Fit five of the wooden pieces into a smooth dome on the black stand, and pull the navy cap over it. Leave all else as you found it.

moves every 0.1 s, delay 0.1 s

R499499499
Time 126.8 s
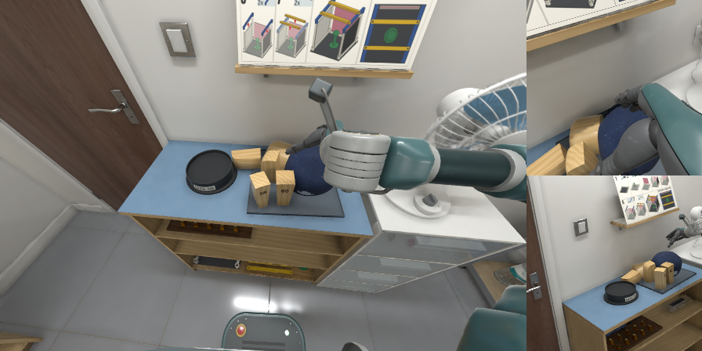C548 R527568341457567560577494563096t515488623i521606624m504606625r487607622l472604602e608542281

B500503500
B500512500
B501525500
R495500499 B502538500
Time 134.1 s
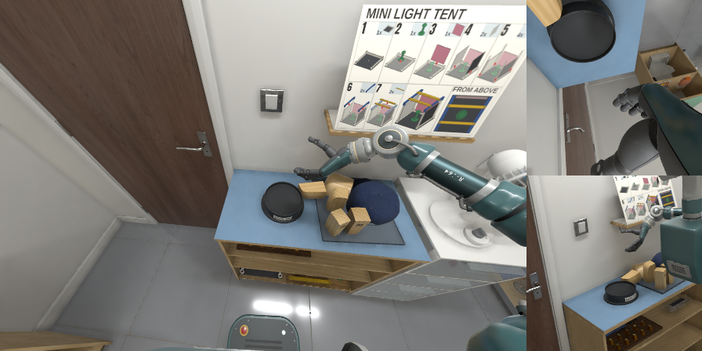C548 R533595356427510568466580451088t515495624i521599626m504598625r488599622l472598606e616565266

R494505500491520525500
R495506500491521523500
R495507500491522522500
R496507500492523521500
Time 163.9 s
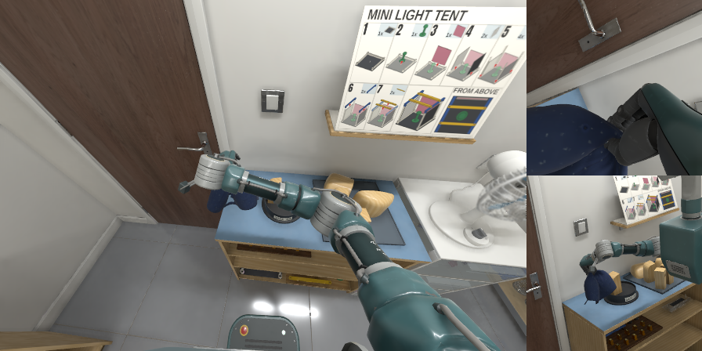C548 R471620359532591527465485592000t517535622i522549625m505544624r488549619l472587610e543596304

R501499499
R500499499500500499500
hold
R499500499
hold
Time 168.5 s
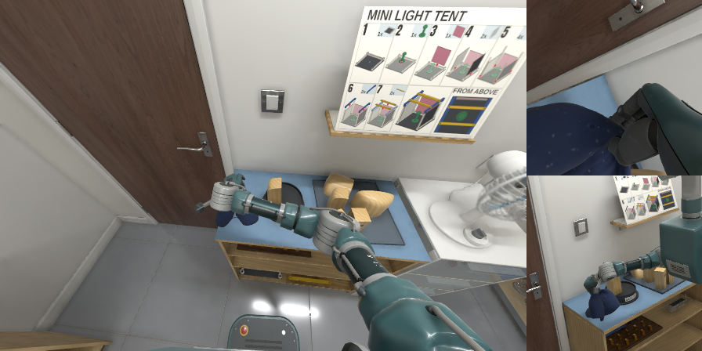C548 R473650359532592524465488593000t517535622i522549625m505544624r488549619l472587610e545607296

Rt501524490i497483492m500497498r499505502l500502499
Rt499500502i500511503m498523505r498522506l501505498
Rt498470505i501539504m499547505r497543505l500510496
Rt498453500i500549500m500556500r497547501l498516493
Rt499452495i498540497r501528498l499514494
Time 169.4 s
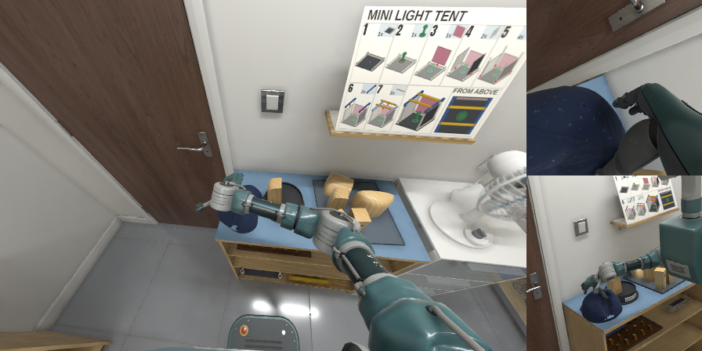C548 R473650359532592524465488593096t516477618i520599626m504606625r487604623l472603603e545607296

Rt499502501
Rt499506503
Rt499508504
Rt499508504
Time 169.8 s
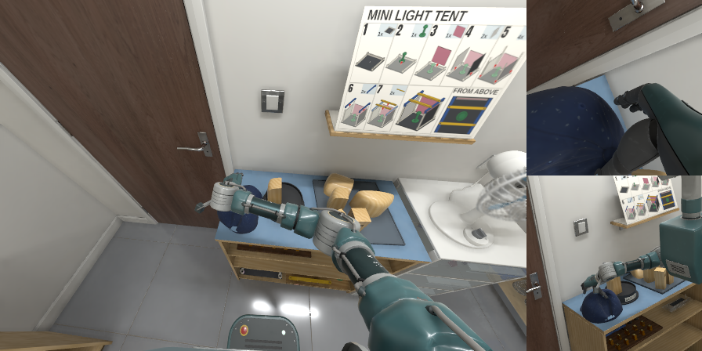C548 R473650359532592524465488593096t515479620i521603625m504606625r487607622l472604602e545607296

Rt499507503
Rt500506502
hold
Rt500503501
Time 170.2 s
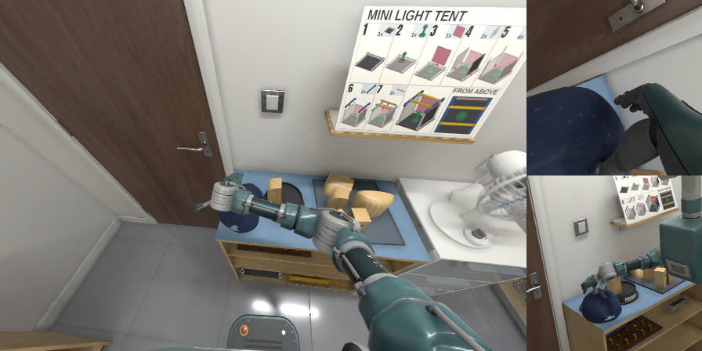C548 R473650359532592524465488593096t515486622i521603625m504606625r487607622l472604602e545607296

Rt500503501
R499498499t500507502i500497500m500496500r500496500l500497502
R499494499t500508502m500495500r500495500
R499491499t500507501
R499490499i501502499m500495500r500496500l500497502
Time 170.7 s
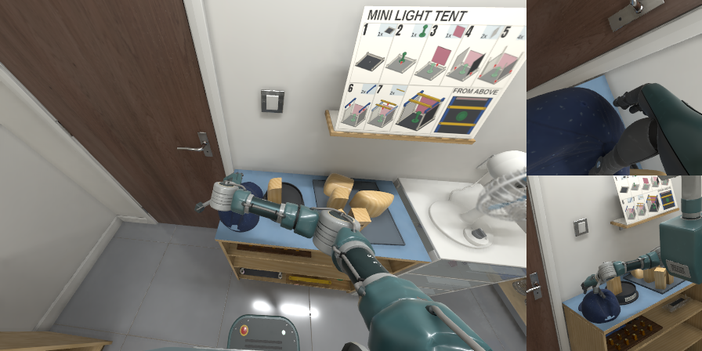C548 R473649359532592524465488593093t515492624i520597627m504603625r487603622l472602604e545607296

R500490499m500495500r500496500l500497502
R499489499
R499489499i500508498
R499489499
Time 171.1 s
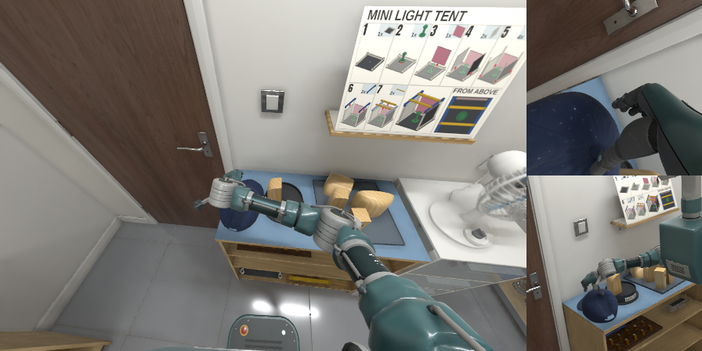C548 R473645359532592524465488593085t516496625i521595627m504597625r487598622l472598606e545606297

R499490499t499503500i500503499m500497500r500496500l500498501
R500490499t499499500i500502499m500501500r500500499l500501499e501494505
R501489498t500499500i500496500m500501500
R503487498t500505501i500498501m500498500r500499500l499500500
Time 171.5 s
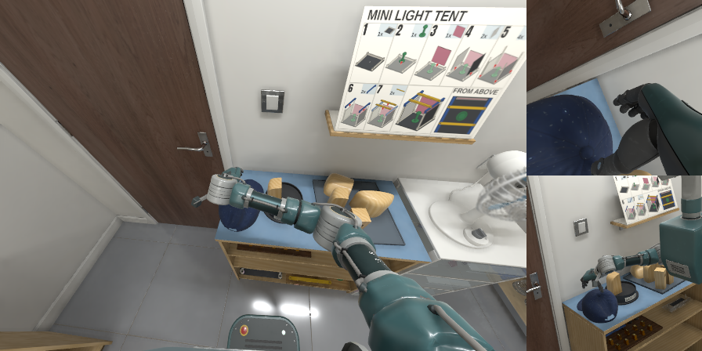C548 R473640359532592524465488593085t515498625i521601626m504596625r487596622l473596607e545604299

R507485498t501519501i500491502m500495500r500500501l499503499
R515482498t500499500i500498500m500501500
R527481498500501501500t500503500i500496500m499500500r500501500
R542482497500502503500t499489498i500508497m500503500
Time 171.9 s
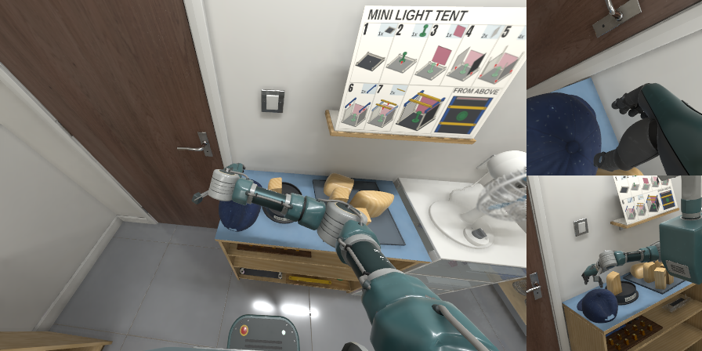C548 R477634359532592524465488593070t516508626i521592628m504594625r487597622l472597606e549602300

R556487495500503505500e553497487
R564492494500504507500i500508497m500502500e561497480
R567496494500505507500e563496473
R568500495500505508500e561495466
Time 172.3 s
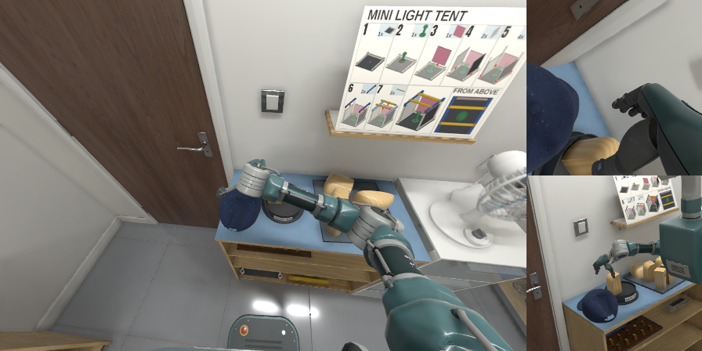C548 R501628357525594523471485594084t515497624i521595627m504597625r487597622l472598606e576601292

R567501495500505508500i501504498e559491461
R567502495500506509500i501504498e555488458
R567502495499506509500i501504498e552483456
R568502495499506509500i500504498e548478455
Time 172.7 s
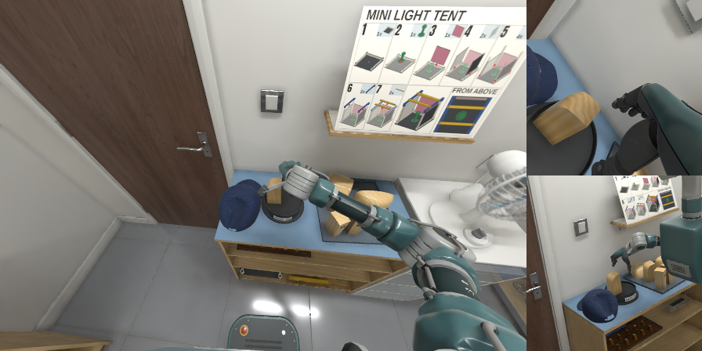C548 R529629355515596521480482596084t514497624i521595627m504597625r487597622l472598606e599596275

R568502495499507509500i500504498e543474454
R567503495499507509500i500504498e537471455
R567503495499506509500i500505498e532468457
R568503495499506509500i500505498e527466461
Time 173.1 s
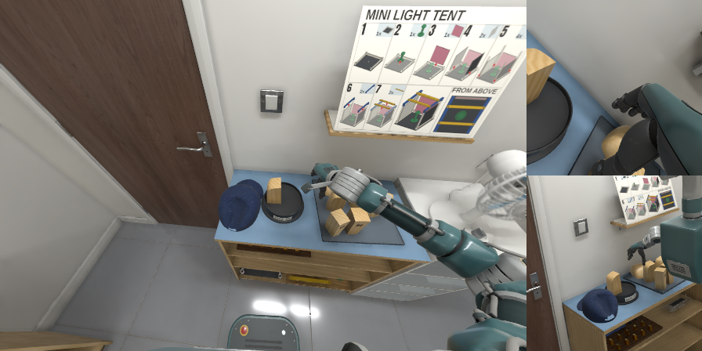C548 R557631354504598519492481598084t514497624i521595627m504597625r487597622l472598606e614584257

R568503495499506509500
R567505495498506508500i500504498
R566505495498505507500i500504498
R562507494499505507500i500504498
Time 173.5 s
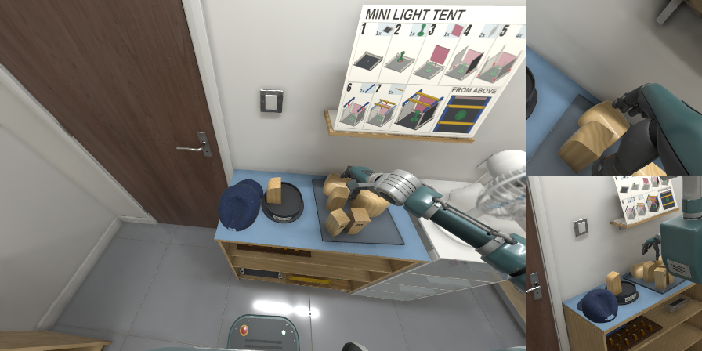C548 R582632352494598517501483599084t514497624i521595627m504597625r487597622l472598606e620574247

R557507495499504506500i500504498
R549508495499503504500i501504498
R542507496499502503500i501504498
R534508496499502502500i500504498
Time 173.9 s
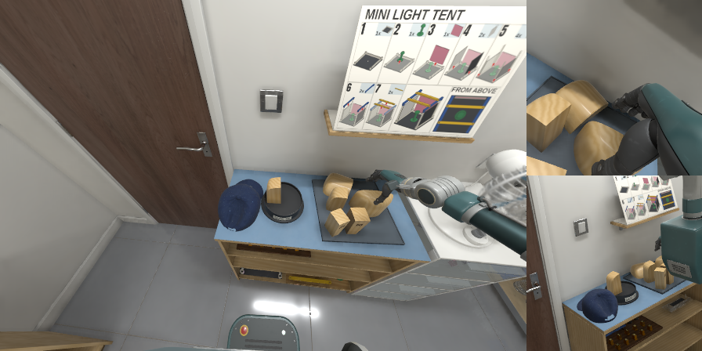C548 R606635351487598516508485599084t514497624i521595627m504597625r487597622l472598606e622567241

R525505497i500505498
R512503498i500505498
hold
Ri500504498
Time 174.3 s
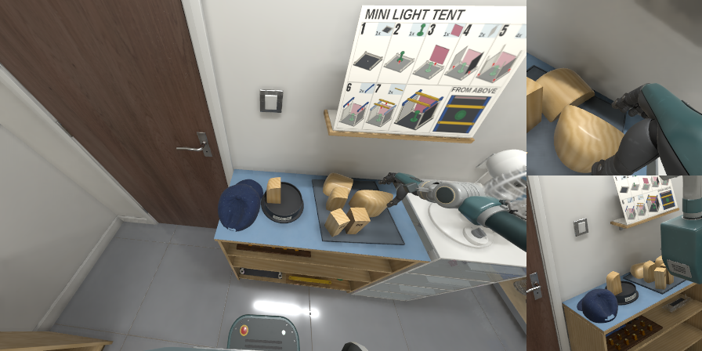C548 R618637350485598515510486599084t514497624i521595627m504597625r487597622l472598606e622567241

Ri500504498
Ri500504498
hold
R497499499i501504498
R496498499i501504498
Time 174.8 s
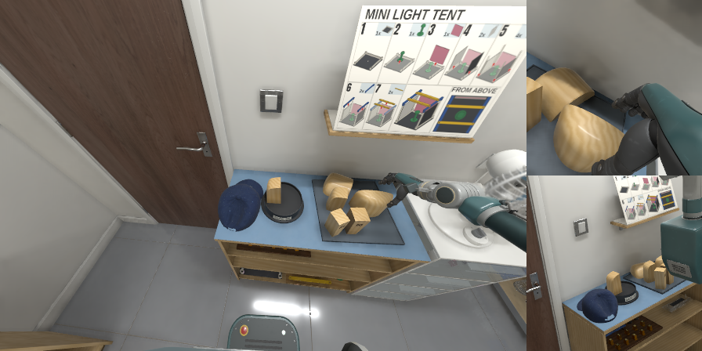C548 R618637350486598515510486599084t514497624i521595627m504597625r487597622l472598606e622567241

Ri500504498
Ri500504498
Ri500504498
R499500499t501502500i500506498m500499500r500499500l500499501
R498507499t501506500i500504498m500495500r500495500l501496502
R497516499500501501500i500504498
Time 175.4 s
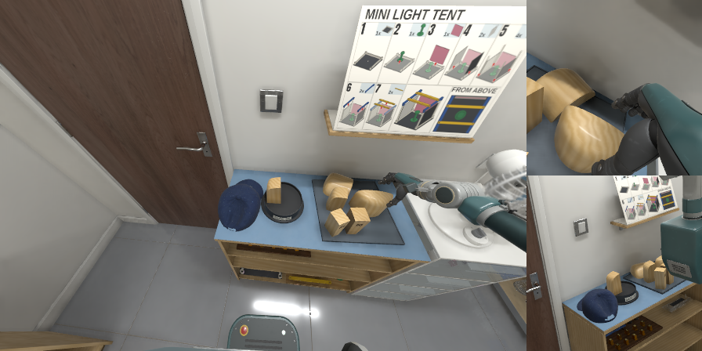C548 R617637350486598515510486599084t515497624i521595627m504597625r487597622l472597606e622567241

R497522499t500506500m500495500r500495500
R498523500t500506500m500495500r500495500l500497501
R498521499t500505500m500495500r500495500l500497501
R498519499t500505500i500509498m500495500r500495500l500496501
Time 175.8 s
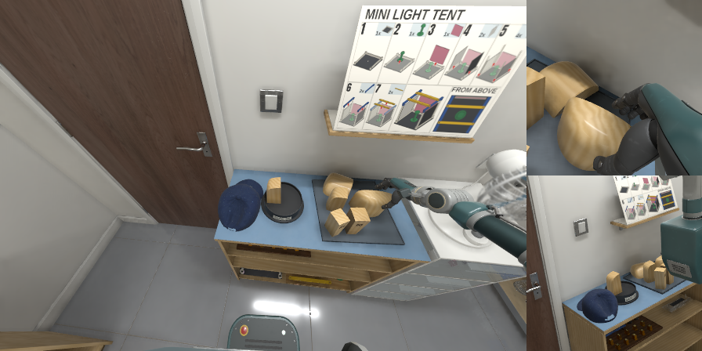C548 R617647350485598515511486598072t515506624i521595627m504590625r488590622l473592608e621572243

R498517499t500505500m500495500r500495500l500492501
R498516499t500505500m500495500r500495500
R498510499t500504500m500495500r500495500l500494500
Rt500499500m500495500r500495500l500495500
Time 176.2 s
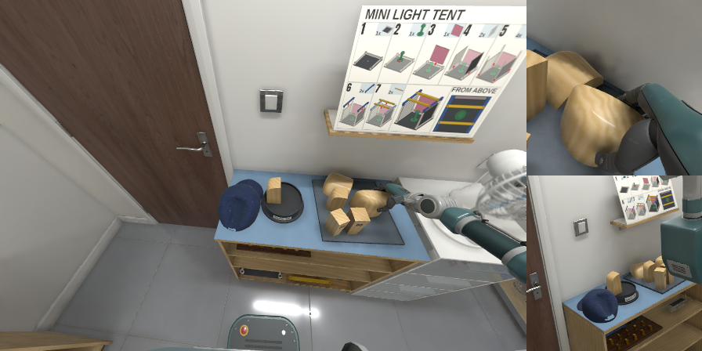C548 R617653350485598515511486598068t515510624i521601626m504584625r488584622l473585609e620575244

Rm500495500r500495500l500495500
Rm500495500r500495500l500495500
Rm500495500r500495500l500495500
Rt500506500i500499500m500499499r500508500l500509500
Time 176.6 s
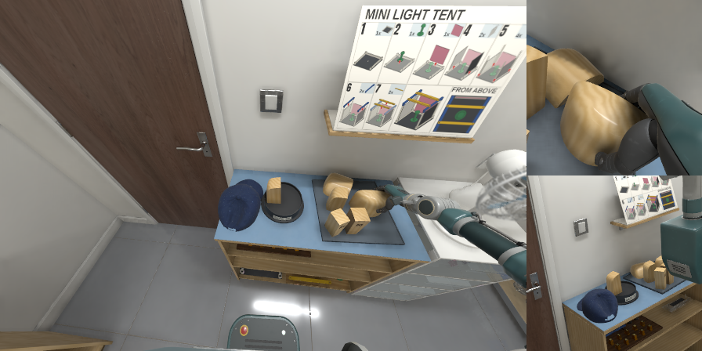C548 R617654350485598515511486598067t515509624i521602625m504579626r488578622l473579609e620576244

Rt501523497i500490502m500496498l500511500
Rt502539491i500482503m500492497
R498496499t503544488i500482503m500489498
R498494500t504545487m500488498
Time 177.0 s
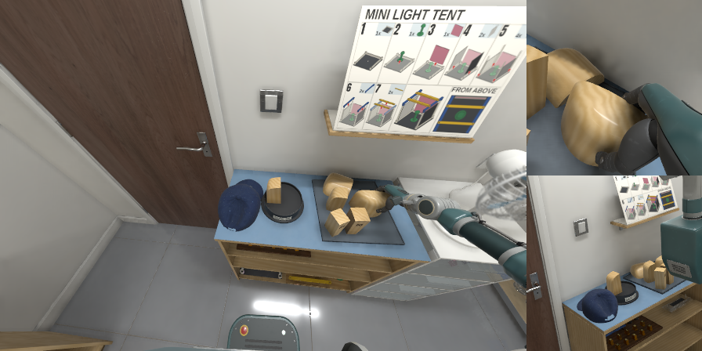C548 R617654350485598515511487599060t515511624i520594627m504577624r488585622l472588609e620576244

R498489500i500494500m501480495r500497500l500497500
R498483500t503539487m501478494
R499484499i500495500r500498500
R498490498
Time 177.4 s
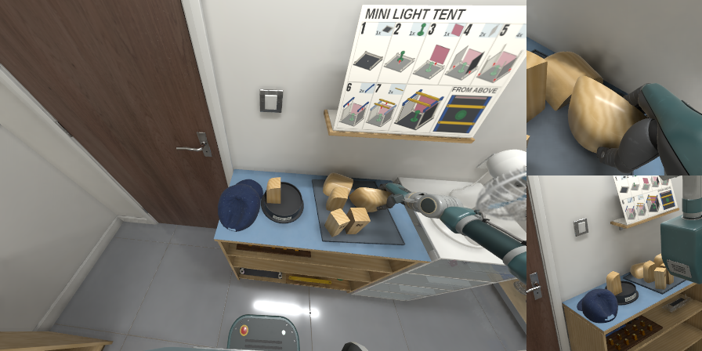C548 R617651350485598515511486599052t516517624i520586629m503581625r488584622l473585609e620574243

hold
R498497499
hold
R498489499
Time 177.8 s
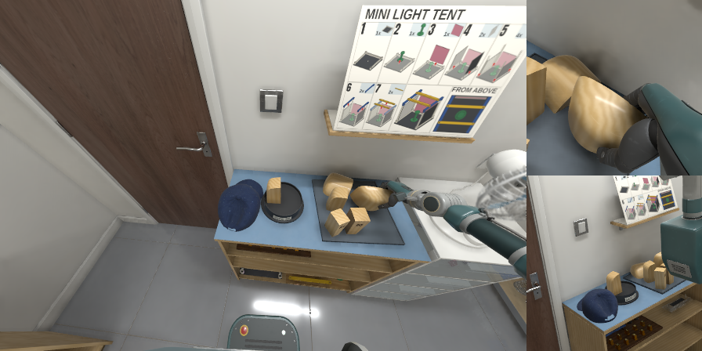C548 R617649350485598515511486598052t516516624i520586629m503580625r488583622l473585609e621573243

R497479498
R495472498
R493472497
R492472497t502540487i500496500m501479495
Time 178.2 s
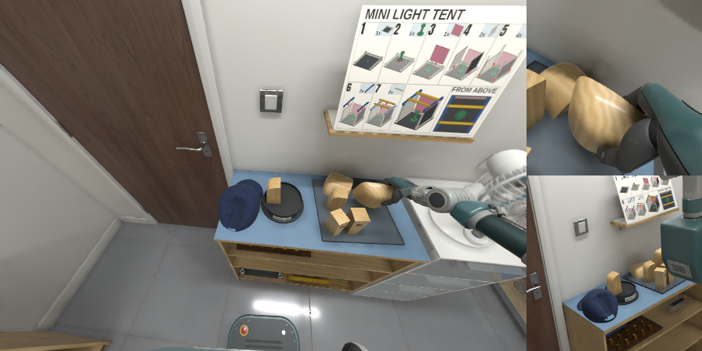C548 R616640350485598515511486598052t516516624i520586629m503580625r488583622l473585609e622568241

R491471497
R487470497499499500500
R484469497498498500500
R479470496498498500500
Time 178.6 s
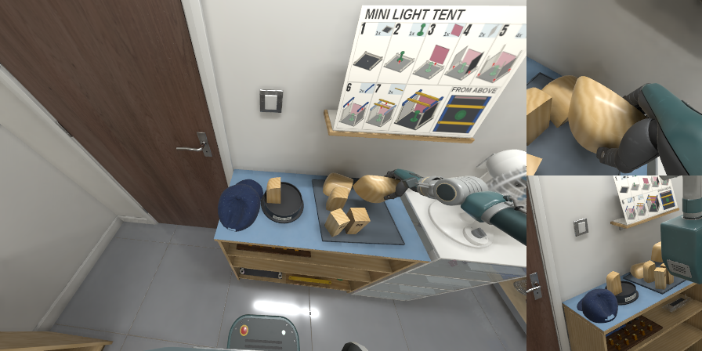C548 R612630349485598514510487599052t516516625i520586629m503580625r488583622l473585609e623564239

R475472495498499500500
R469478494498499500500
R466484494497498500500
R461489494497497501500
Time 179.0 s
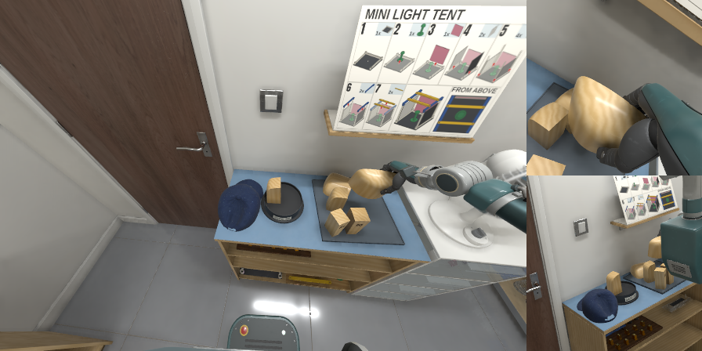C548 R602620347485598511508491599052t516516625i520586629m503580625r488583622l473585609e623561238

R456492494497497501500t501540487i500497500e499503508
R448496492496497500500
R439497491495497500500
R435501490494496500500
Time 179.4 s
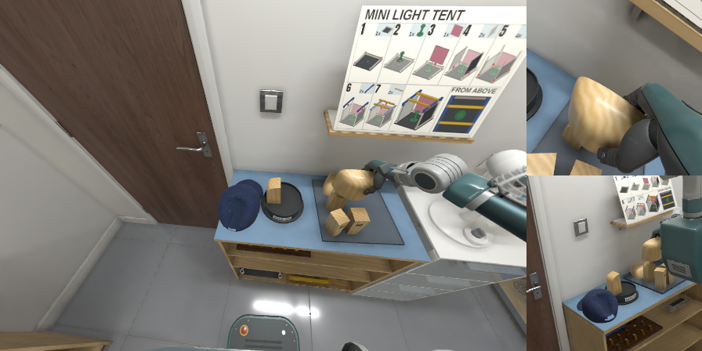C548 R579618344484599503503497600052t515516624i520586629m503581625r488583622l473585609e622565243

R434503490494496501500
R435506491495496501500
R436508491495496501500
R437511492495496501500
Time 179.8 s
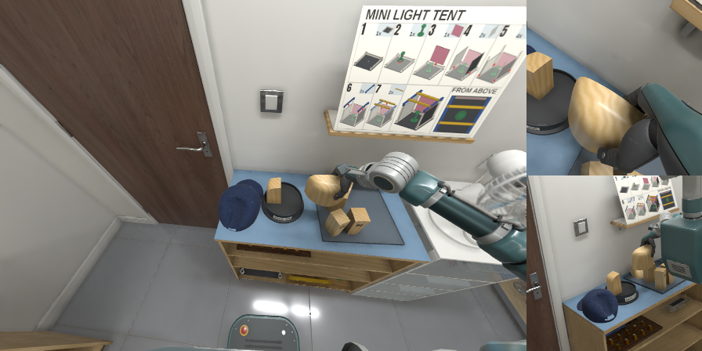C548 R556620340483599496498504600052t515516624i520586629m503581625r488583622l473585609e619574253

R439513494496497500500t502539487m502480496
R446516498497498500500
R454518503498498501500e475522528
R465521504e479517520
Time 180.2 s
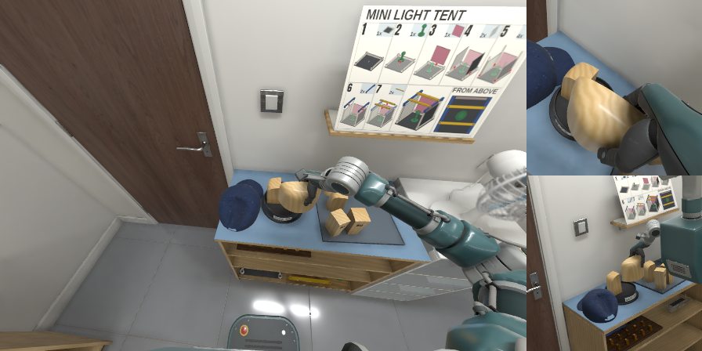C548 R533627339483598489495510599052t515517624i520586629m504581626r488583622l473585609e609586267

R474523504
R485523502500500500500
R492522501
R497514500
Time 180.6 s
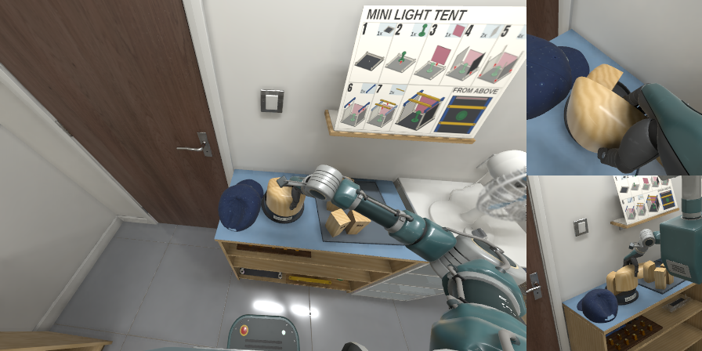C548 R524637340483598488494511599052t514517624i520586629m504581626r488583622l473585609e601593273

hold
hold
hold
hold
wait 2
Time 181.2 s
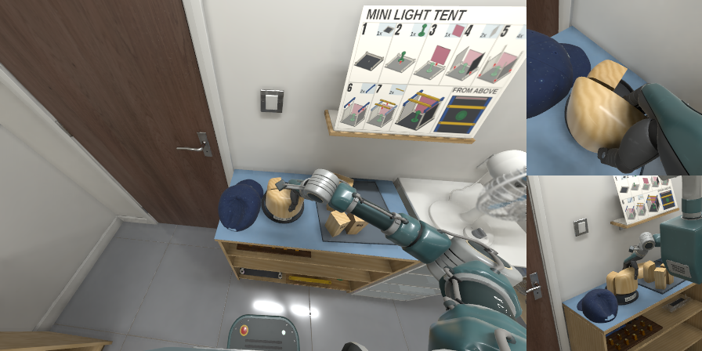C548 R523640340483598488494511599052t514517624i520586629m504581626r488583622l473585609e600595273

R500498499
hold
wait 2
R498501504500501499500
R498503508t504539488i500498500
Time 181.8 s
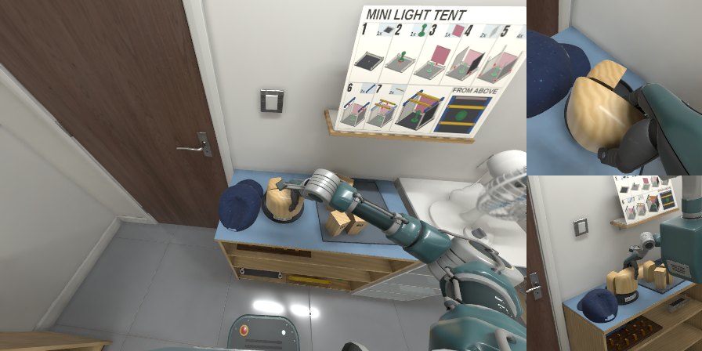C548 R524640341483598488494511599052t514517624i520586629m504581626r488583622l473585609e601595273

R498503509500502499500
R499503509
R498504508500502500500
R498504507500502500500
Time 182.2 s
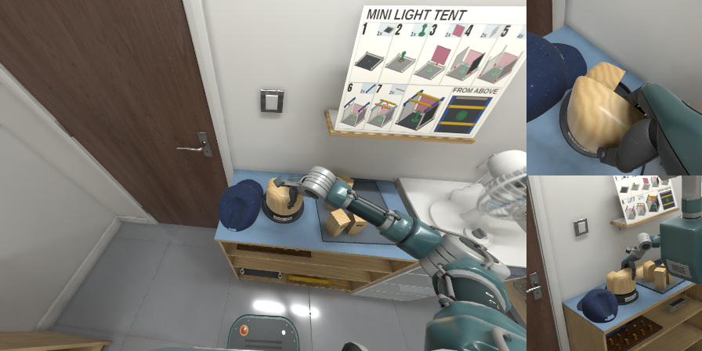C548 R523642345484598488497512599052t516517625i520587629m504581626r488583622l473585609e598596275

R498504504
R499504502
R499504500
R500505500
